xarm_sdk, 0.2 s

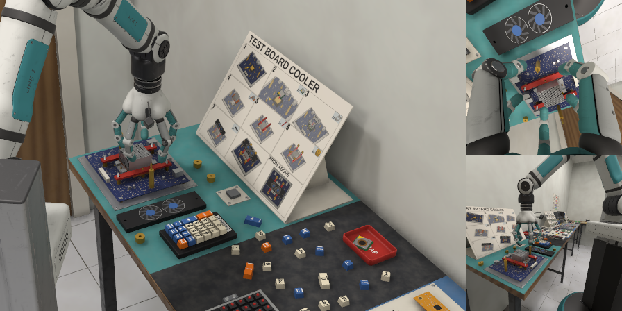R 525 -199 111, -2 5 -100, 70 71 2, 90, tips 0 -58 147, 48 -15 147, 30 41 147, -29 40 147, -48 -16 147. Base. Camera -953 -409 1085, 83 1 -56, 3 -100 4
arm.set_servo_cartesian([525.4, -198.6, 111.4, 178.9, -3.0, 135.5])
arm.set_gripper_position(482)
arm.move_thumb(0.0, -58.3, 146.9)
arm.move_index(48.1, -15.5, 147.1)
arm.move_middle(29.9, 40.9, 147.1)
arm.move_ring(-29.2, 40.1, 147.1)
arm.move_little(-47.8, -15.7, 147.2)
base.move(0.0, 0.0, 0.0)

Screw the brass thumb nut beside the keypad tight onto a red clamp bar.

arm.set_servo_cartesian([492.6, -199.9, 107.6, 179.1, -2.4, 139.0])
arm.set_gripper_position(380)
arm.move_thumb(0.0, -49.2, 146.9)
arm.move_index(37.1, -11.5, 147.1)
arm.move_middle(22.9, 31.9, 147.1)
arm.move_ring(-22.2, 30.1, 147.1)
arm.move_little(-36.8, -11.7, 147.2)
base.move(0.1, 0.0, 0.0)
